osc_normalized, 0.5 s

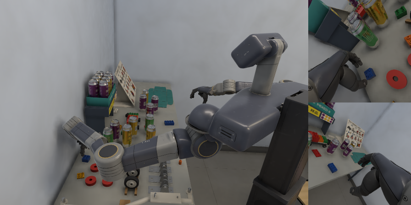R 494 -270 1036, 37 0 -93, 93 0 37, 73, tips 15 2 124, 24 91 125, 7 91 126, -10 41 66, -22 39 59. L 606 409 883, 10 10 -99, -69 72 0, 44, tips 15 -17 124, 23 -76 125, 6 -76 125, -10 -40 66, -21 -39 60. Base. Camera -265 726 1568, 69 -59 -42, -63 -78 6

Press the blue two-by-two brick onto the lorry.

[-0.002, 0.000, 0.001, 0.000, 0.000, 0.000, -0.53, 0.000, 0.000, 0.000, 0.000, 0.000, 0.000, 0.000, 0.000, 0.000, 0.000, 0.000, 0.000, 0.000, 0.000, 0.000, 0.002, 0.000, -0.237, 0.000, 0.000, 0.000, 0.08, 0.000, 0.000, 0.000, 0.000, 0.000, 0.000, 0.000, 0.000, 0.000, 0.000, 0.000, 0.000, 0.000, 0.000, 0.000, 0.000, 0.000, 0.000]
